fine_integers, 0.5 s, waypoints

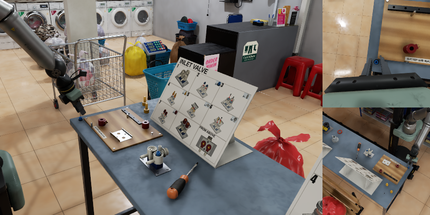R 278 -411 38, 8 -38 -92, -98 -21 0, 24. Base. Camera -825 -73 582, 74 -51 -43, -56 -83 3
27767,-41134,3788,22196,-18032,4473,2361,0,0,0

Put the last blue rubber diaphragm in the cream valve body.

27863,-40848,1714,22147,-17997,4580,2367,-51,1,0
